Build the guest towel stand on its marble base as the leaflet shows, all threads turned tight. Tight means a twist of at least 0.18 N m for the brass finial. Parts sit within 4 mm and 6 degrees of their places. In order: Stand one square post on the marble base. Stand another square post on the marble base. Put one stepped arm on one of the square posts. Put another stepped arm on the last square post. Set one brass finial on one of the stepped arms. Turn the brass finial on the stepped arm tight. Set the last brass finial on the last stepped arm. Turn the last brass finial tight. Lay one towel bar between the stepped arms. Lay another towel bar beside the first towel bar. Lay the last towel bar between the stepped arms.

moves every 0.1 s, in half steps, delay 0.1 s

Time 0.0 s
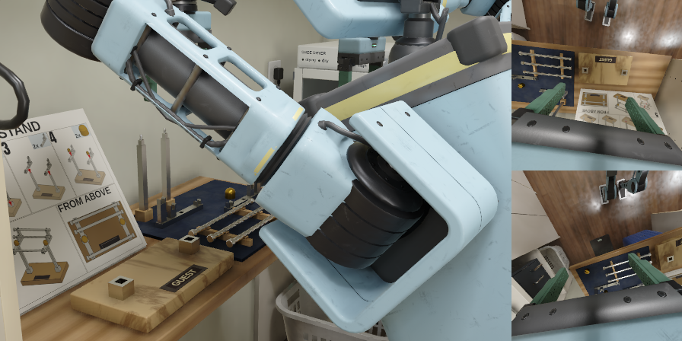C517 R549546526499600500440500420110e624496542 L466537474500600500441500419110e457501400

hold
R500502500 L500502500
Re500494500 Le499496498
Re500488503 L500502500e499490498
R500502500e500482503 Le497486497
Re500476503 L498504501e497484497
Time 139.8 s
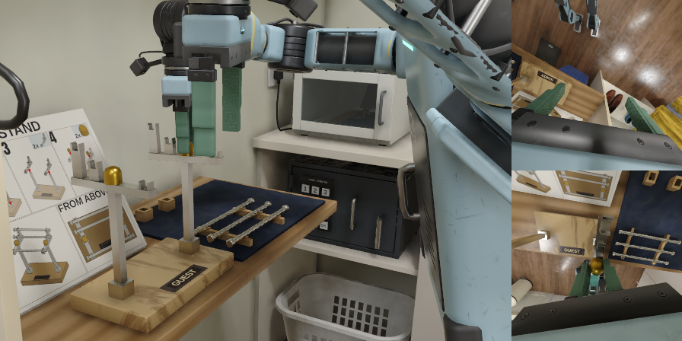C517 R468561489502600498521501598025e516521547 L488537397500600500483500401110e505483322

R500500500503602497500
R500500500503602497500e500496500
R500500500503602497500
R501500502502602496500
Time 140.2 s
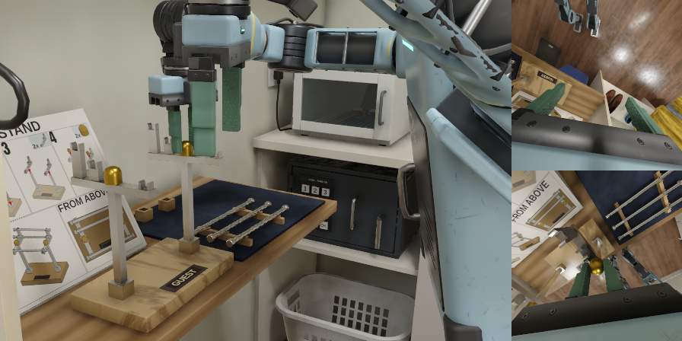C517 R467561489501600498584500555025e516521547 L488537397500600500483500401110e505483322

R501500502502604496500
R500500500502604496500e500496500
R502500499502604496500
R502500499502602496500
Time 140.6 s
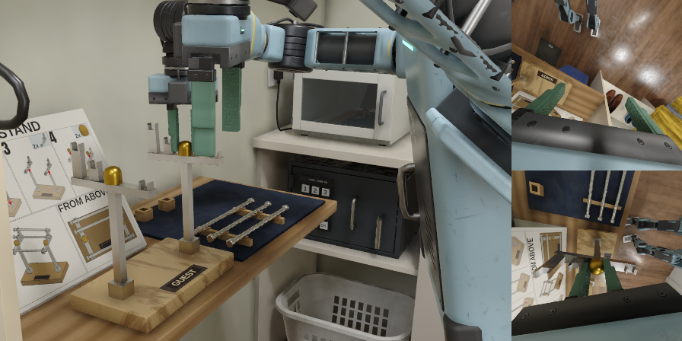C517 R467561489501600498598499480025e516521548 L488537397500600500483500401110e505483322

R502500499502602496500
R502500499502602496500e499498498
R502500499502604496500
R502500499500604497500
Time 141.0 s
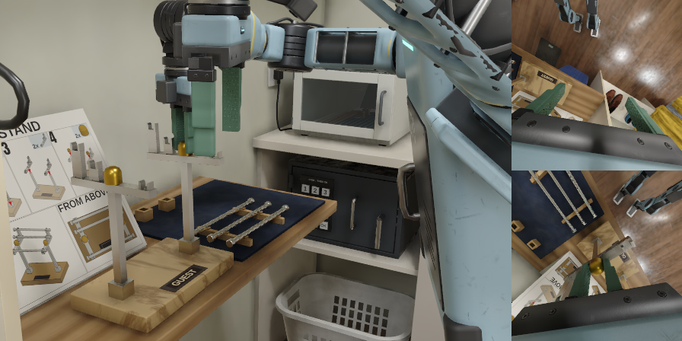C517 R467561489501600499557499418025e516521547 L488537397500600500483500401110e505483322

R500500500500604497500
R500500500500604497500e501496502
R500502500500604497500
R500502500500602497500
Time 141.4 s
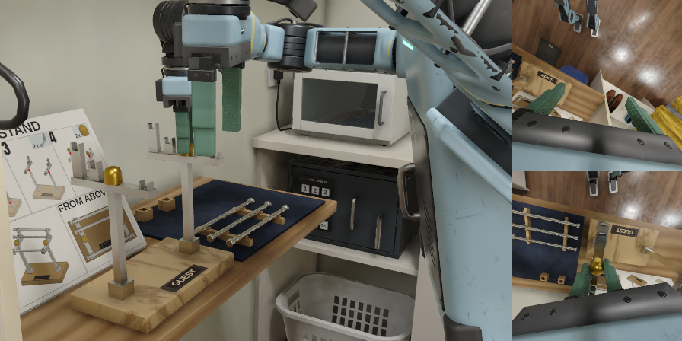C517 R467561489502600499482500402025e516521547 L488537397500600500483500401110e505483322

R500502500502602499500
R500502500502602499500e501498502
R500502500502596499500
R500502500502560499500
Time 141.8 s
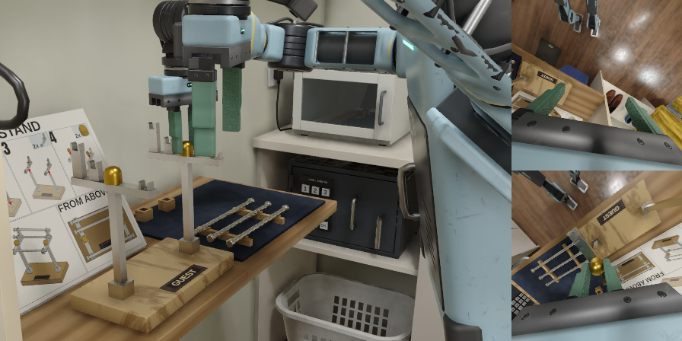C517 R468561489502600499419501442025e516521547 L488537397500600500483500401110e505483322

R500502500500522500500
hold
hold
R500500500500500500510
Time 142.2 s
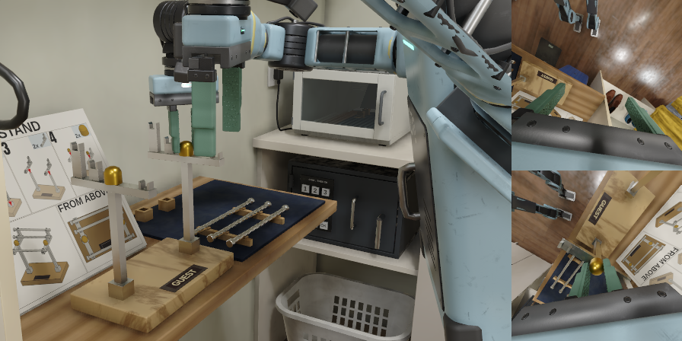C517 R468561489502600499406501466025e516521547 L488537397500600500483500401110e505483322

R500500500500500500508
hold
R500500500500498500500
R500496500500496500500
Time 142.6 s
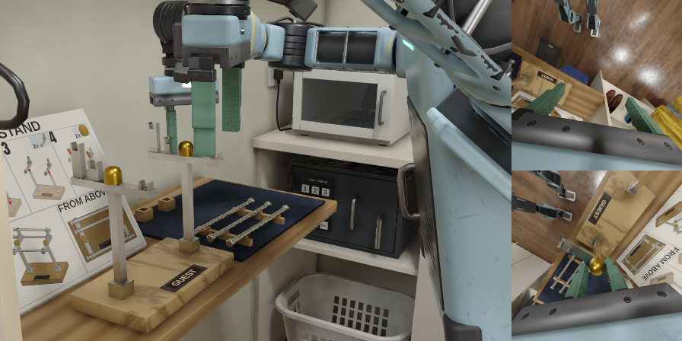C517 R468561489502600499406501466033e516521547 L488537397500600500483500401110e505483322

R500470500500484500500
R497448500498464501500
R497460500498436501500
R500486500498412501500
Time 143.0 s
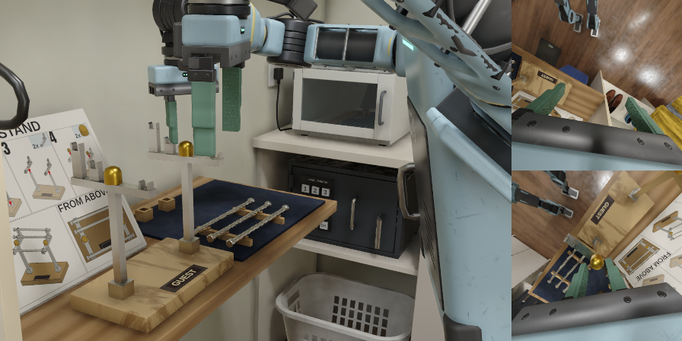C517 R467555489502600498411501454033e516518547 L488537397500600500483500401110e505483322

R500500500498402501500e498496501
R500500500497400503500
R500500500497398503500e503482503
R498498501497398503500
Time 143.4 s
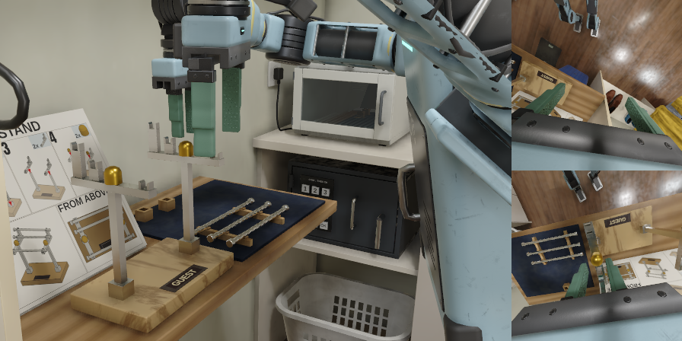C517 R467554489502600498462499407033e515518547 L488537397500600500483500401110e505483322

R500500503498398501500e503490500
R500502500498400501500
R499498498497400503500
R500502500497398503500
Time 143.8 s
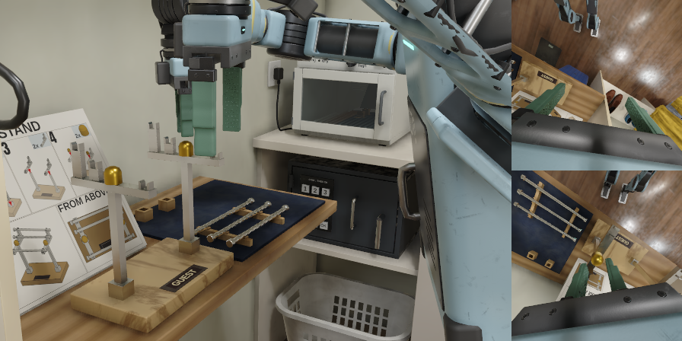C517 R467553489502600499537498407033e516515547 L488537397500600500483500401110e505483322

R500500500497398503500
R500500500498398501500e500498500
R500500500500398503500
R500500500497400503500
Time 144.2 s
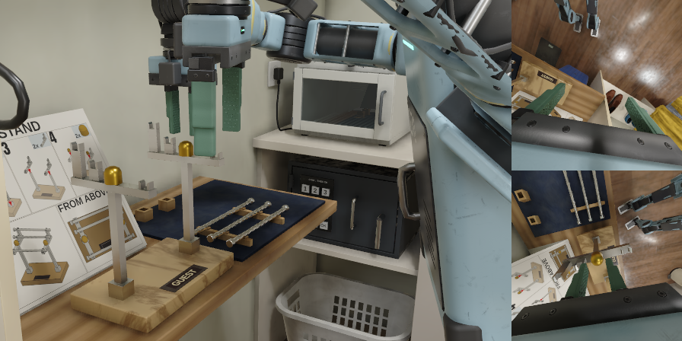C517 R467553489502600498591497459033e516516547 L488537397500600500483500401110e505483322

R502500499497398503500
R501506502498404501500
R500530500498426501500
R502552499498450501500e504520505
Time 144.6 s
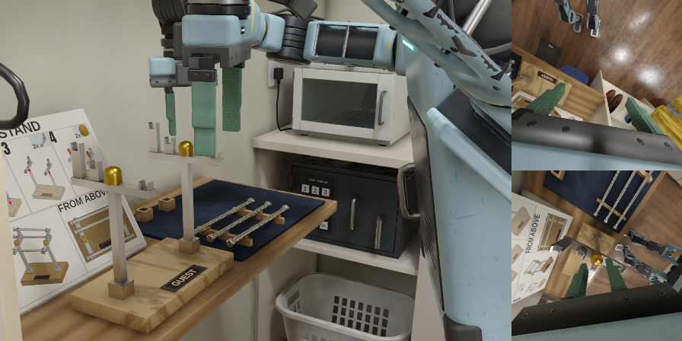C517 R468554489502600499595498532033e516517547 L488537397500600500483500401110e505483322

R503540500500476500500
R500512500
hold
R500500500500500500467
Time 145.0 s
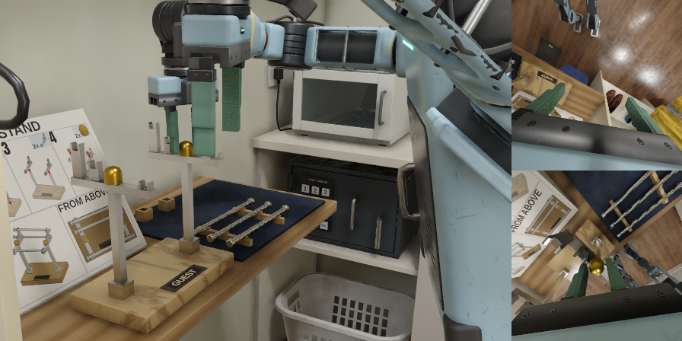C517 R468561489502600499585499553033e516520547 L488537397500600500483500401110e505483322

hold
hold
R500500500
hold
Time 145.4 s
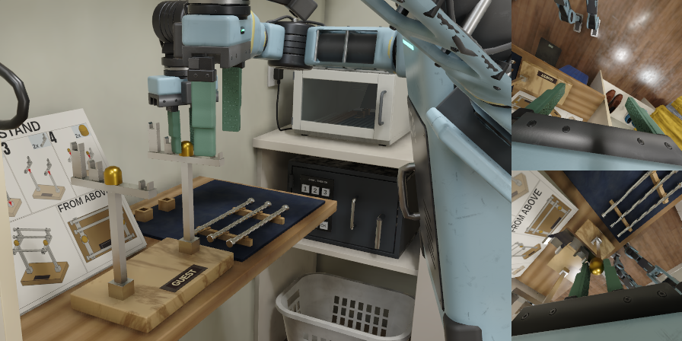C517 R468561489502600499585499553025e516520547 L488537397500600500483500401110e505483322

hold
R500500500500540500500
R500500500502580499500
R500500500502594499500
R500500500503594497500
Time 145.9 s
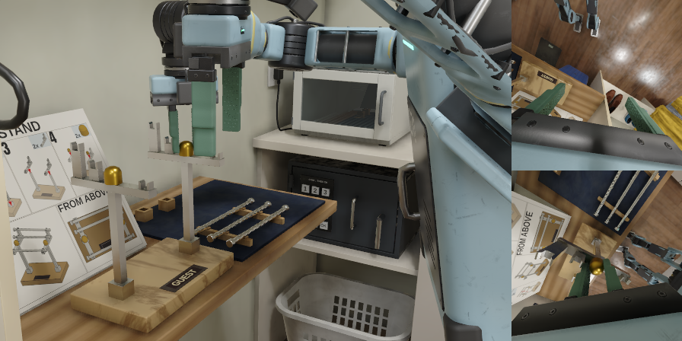C517 R468561489502600498598498517025e516521547 L488537397500600500483500401110e505483322

R500500500503594497500e500494500
R500500500503596497500
R500500500503596497500
R500500500502594499500
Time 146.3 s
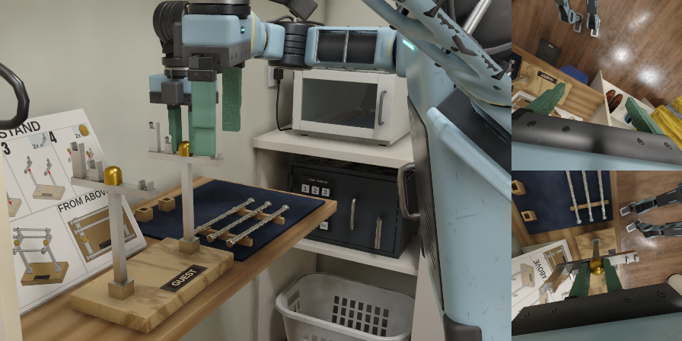C517 R467561489502600499585498448025e516520547 L488537397500600500483500401110e505483322

R500500500502594499500e498496501
R500500500503596497500
R500500500503594497500
R500500500502594499500
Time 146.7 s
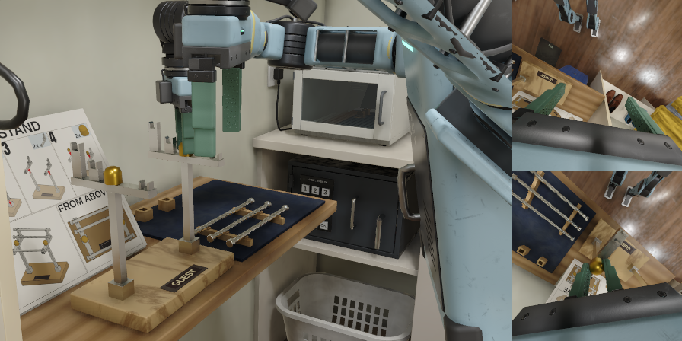C517 R468561489502600499531498405025e516520547 L488537397500600500483500401110e505483322

R500500500502596499500
R500500500502594499500e501494502
R498500501502584499500
R498500501502572499500
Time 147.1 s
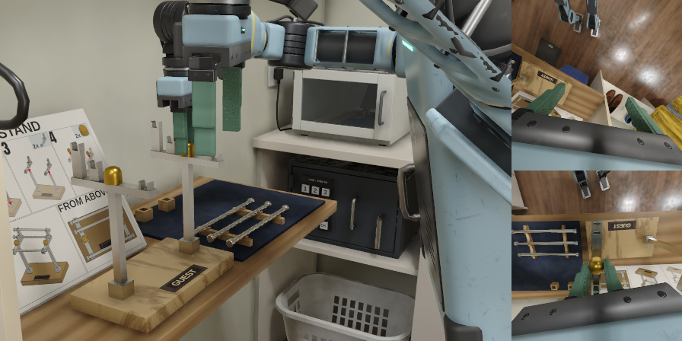C517 R468561489502600499463499407025e516520547 L488537397500600500483500401110e505483322

R500500500502558499500
R500500500502542499500
R500500500500530500500
R500500500500522500500
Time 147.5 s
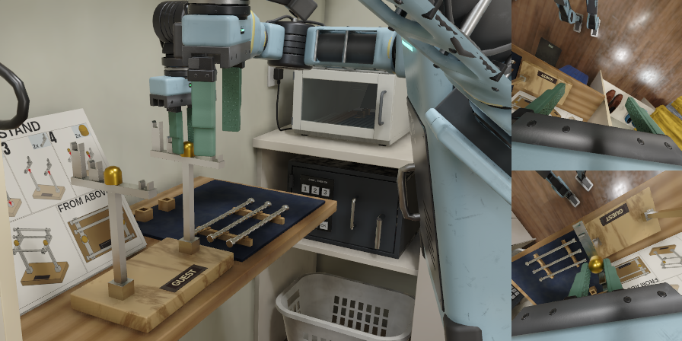C517 R468561489502600499431501428025e516520547 L488537397500600500483500401110e505483322

R500500500500512500500
hold
hold
R499500498500522500500
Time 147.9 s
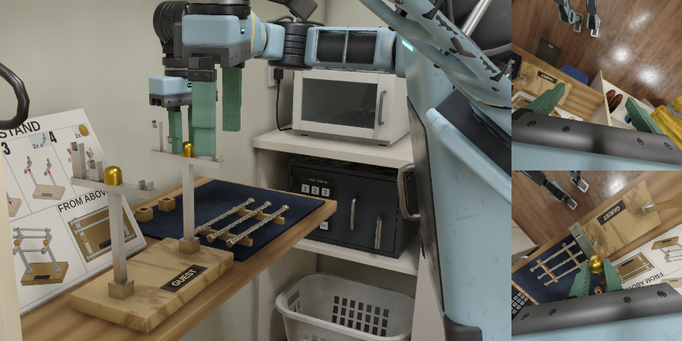C517 R468561489502600499426500433025e516520548 L488537397500600500483500401110e505483322

R499500498502544499500
R500500500502540499500
R500500500500526500500e501494502
R500500500500514500500
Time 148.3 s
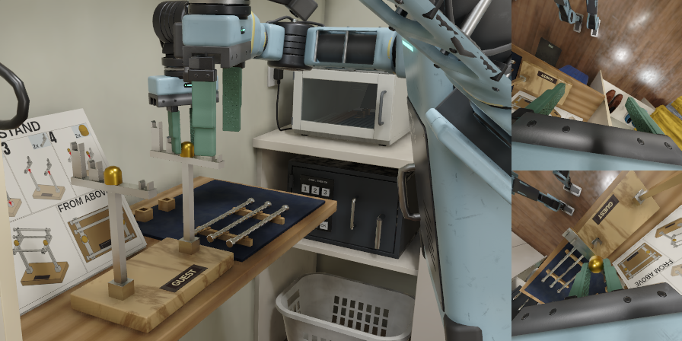C517 R468561489502600499412501452025e516521547 L488537397500600500483500401110e505483322

hold
hold
R499500498500492500500
R499500498498484501510
